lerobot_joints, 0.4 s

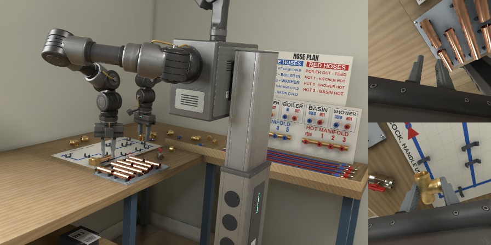R joints 87 22 -112 96 -68 -5 -98, 510 -174 63, 0 0 -100, 99 -16 0, 41. L joints 98 30 -126 132 -61 -15 -38, 369 228 92, 0 0 -100, -68 -73 0, 25. Torso joints 773. Base. Camera -640 1303 542, 52 -83 -20, -84 -54 7
{"right_j1.pos": 87.5, "right_j2.pos": 21.7, "right_j3.pos": -111.5, "right_j4.pos": 95.6, "right_j5.pos": -68.1, "right_j6.pos": -4.6, "right_j7.pos": -97.5, "right_grip.pos": 38, "left_j1.pos": 97.6, "left_j2.pos": 30.1, "left_j3.pos": -126.0, "left_j4.pos": 131.7, "left_j5.pos": -60.7, "left_j6.pos": -15.3, "left_j7.pos": -37.5, "left_grip.pos": 23, "t1.pos": 772.6, "forward.pos": 0.0, "left.pos": 0.0, "turn_left.pos": 0.0}

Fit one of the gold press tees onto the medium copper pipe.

{"right_j1.pos": 87.2, "right_j2.pos": 6.6, "right_j3.pos": -111.1, "right_j4.pos": 86.4, "right_j5.pos": -68.5, "right_j6.pos": -1.6, "right_j7.pos": -96.1, "right_grip.pos": 29, "left_j1.pos": 97.8, "left_j2.pos": 30.2, "left_j3.pos": -125.9, "left_j4.pos": 131.9, "left_j5.pos": -60.7, "left_j6.pos": -15.2, "left_j7.pos": -37.5, "left_grip.pos": 23, "t1.pos": 771.5, "forward.pos": 0.0, "left.pos": 0.0, "turn_left.pos": 0.0}
